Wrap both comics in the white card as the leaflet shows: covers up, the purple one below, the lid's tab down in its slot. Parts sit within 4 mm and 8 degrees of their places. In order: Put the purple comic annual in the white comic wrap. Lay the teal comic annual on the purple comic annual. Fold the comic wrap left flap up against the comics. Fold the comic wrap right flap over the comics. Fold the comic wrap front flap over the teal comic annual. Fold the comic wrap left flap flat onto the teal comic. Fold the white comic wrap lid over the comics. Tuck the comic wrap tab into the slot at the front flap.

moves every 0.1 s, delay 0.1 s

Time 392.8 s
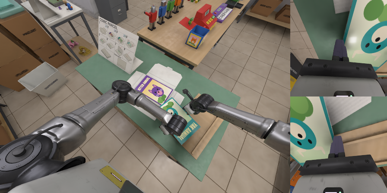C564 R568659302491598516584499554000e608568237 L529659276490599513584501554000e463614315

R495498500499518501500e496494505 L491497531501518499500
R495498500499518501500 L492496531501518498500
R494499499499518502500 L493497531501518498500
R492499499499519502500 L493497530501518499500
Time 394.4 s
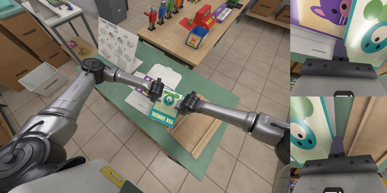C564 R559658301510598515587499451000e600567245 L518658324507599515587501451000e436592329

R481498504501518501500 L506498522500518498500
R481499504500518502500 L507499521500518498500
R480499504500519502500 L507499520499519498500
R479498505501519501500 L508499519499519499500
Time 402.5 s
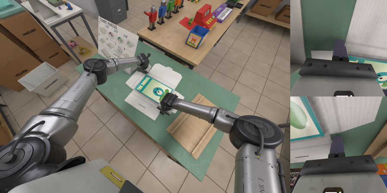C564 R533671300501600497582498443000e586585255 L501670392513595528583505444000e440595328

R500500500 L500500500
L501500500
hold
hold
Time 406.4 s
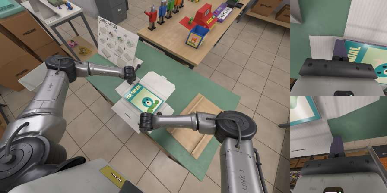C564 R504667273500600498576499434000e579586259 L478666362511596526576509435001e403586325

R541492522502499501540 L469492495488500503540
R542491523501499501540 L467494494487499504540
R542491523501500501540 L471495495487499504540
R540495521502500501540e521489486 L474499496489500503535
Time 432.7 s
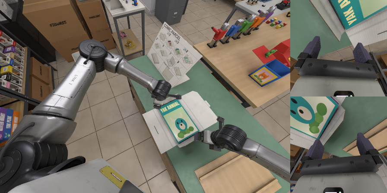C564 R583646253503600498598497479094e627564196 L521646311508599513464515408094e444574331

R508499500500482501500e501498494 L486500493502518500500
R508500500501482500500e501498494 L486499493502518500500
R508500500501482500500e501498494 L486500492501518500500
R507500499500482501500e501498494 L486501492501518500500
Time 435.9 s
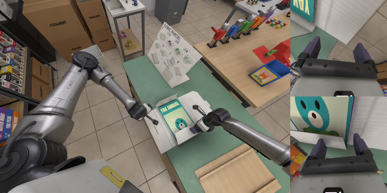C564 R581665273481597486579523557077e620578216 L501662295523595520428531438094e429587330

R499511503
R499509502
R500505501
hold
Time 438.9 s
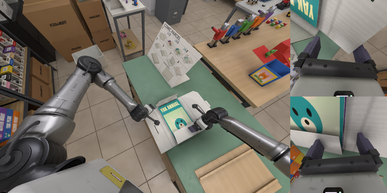C564 R583668275480597486579524556094e619581217 L505665298531591529433542439094e430591329

L506470508501494499500
L510470512500493500500
L516474517497492503500
L520481521493491506500
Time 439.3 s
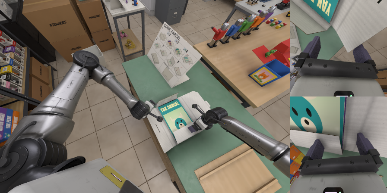C564 R583668275480597486579524556094e619581217 L509653302528591532438543434094e432583331

L519492522490490508500
L516502522488490509500
L513508520487491509500
L511512518487492509500e515502499
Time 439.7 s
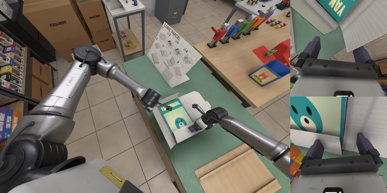C564 R583668275481597486580524556094e619581217 L516650310513597519444523420094e439580331

L508512512487494509500e514502499
L506509510487496508500e514504498
L504508507489497507500e511506498
L502506504492498505500e506504499
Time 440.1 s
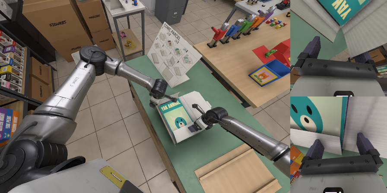C564 R583668275480597486579524556094e619581217 L519655315499600499449499414094e444582330

L500503501
hold
L499500500500500500500
hold
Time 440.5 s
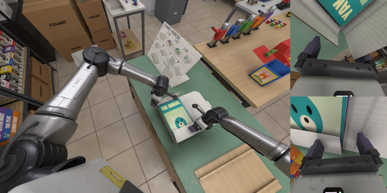C564 R583668275480597486579524556094e619581217 L520655316496600494450493414094e445582330

hold
L505500494500502500500
L511501488499506501500
L519501485497510502500
L523502488496513503500
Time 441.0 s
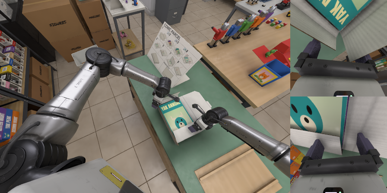C564 R583668275480597486579524556094e619581217 L524655312495600493443491418094e451582329

L522503490494514505500
L518504491492512508500
L514504493490509510500
L512504496489508511500
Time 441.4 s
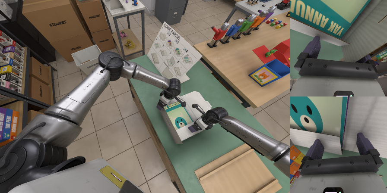C564 R583668275480597486579524556094e619581217 L533657309482597483431476432094e464585325

L515504500493510508500
L519504502497512503500
L521504505502513497500
L521505507506511492500
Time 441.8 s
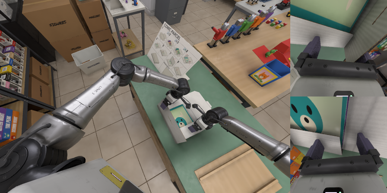C564 R583668275480597486579524556094e619581217 L540658310474595481422468446094e475587320

L519506508508509488500
L515506507509507486500
L512507506509505484500
R497504497499499502500e499499502 L510507506509504484500
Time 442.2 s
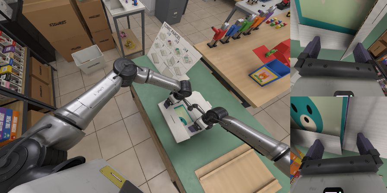C564 R583668275480597486579524556094e619581217 L547661312491599495412489453094e475587320

R498499495500503500500e502495497 L506506504507502486500
R500493492501508498500 L503505502505501489500
R504488490502512496500 L501504500503500494500
R507485490503515495500
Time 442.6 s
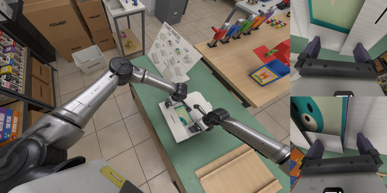C564 R584665273482598490586520547094e621577214 L549662313506600503411506455094e471588322

R505486490503515493500
R501488490503515492500
R496490489503514491500
R492492487503514491500
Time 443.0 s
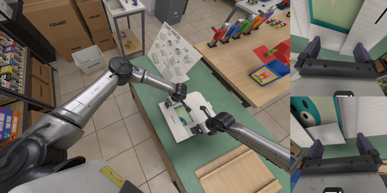C564 R584660269492600498596508528094e623572209 L549662313506600503411506455094e471588322

R488494485502514490500
R485496484501514489500e498496506
R482499484501513489500e495498513
R481502485501512489500
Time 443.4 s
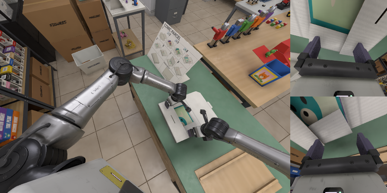C564 R578658262508600501599492508094e623571210 L549663313506600503411506455094e471588322

R486506489500510492500
R492509493500508495500
R497507496500504497500
hold
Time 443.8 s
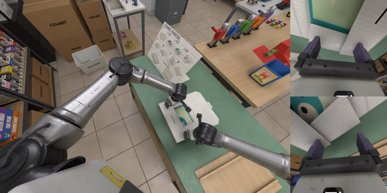C564 R574661259517599500598483496094e621574215 L549663313506600503411507455094e471588322

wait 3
R501501499
R501501499499500500500
hold
hold
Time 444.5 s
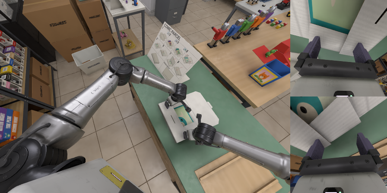C564 R574661259517599499599483496094e621574215 L549663313506600503411507455094e471588322

R500502499
R500504499 L499500500500500500460
L498494499500500499460
L496488499498500497460
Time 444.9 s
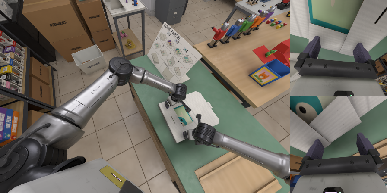C564 R574662259517599500599483496094e621574215 L549662313506600503411507455090e470587323

L492489499495501494460
L488494498492503492460
L486497496491503491464
L486498496491503491500
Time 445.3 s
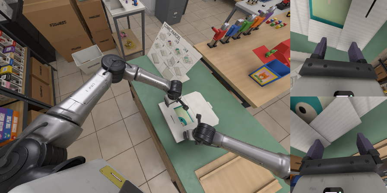C564 R574662258517599499599483496094e621574215 L544659312517598493411512457054e460588326

L487498497491502490500
L486498497490502490500
L485497497490503490500
L485497496491503491500
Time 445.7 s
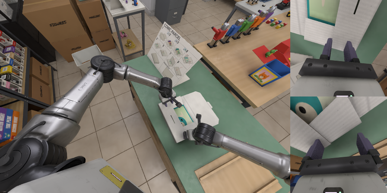C564 R574662258517599499599483496094e621574215 L539657311531593479411520458036e446591328

L486497497491502491500
L486497497491503490500
L486497497490503490500
L486498497491502491500
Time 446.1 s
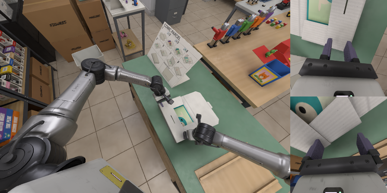C564 R574662258517599499599483496094e621574215 L533656310542584465413527458036e434596328

L487501497492502492500
L487504498494502494500
L489509499497501497500e488506497
L491513499e493504498
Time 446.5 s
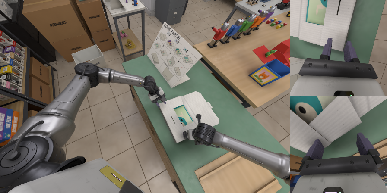C564 R574662258517599499599483496094e621574215 L527657309548576457415531458036e426600326

L497512498e499505498
R500499500 L501510497e502505498
R501492501 L503508496e504504499
R504485503500500500476 L504507496e505504499
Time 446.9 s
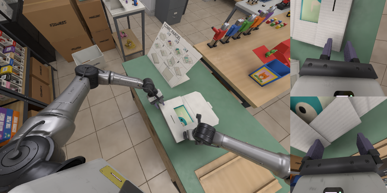C564 R574660259517599499599483496094e621573214 L527662308548576457415531458036e427602325

R513487514500497501500 L503504498e503502499
R522493526500493503500 Le501502499
R528498534499491504500
R531500537499491504500 L501502499
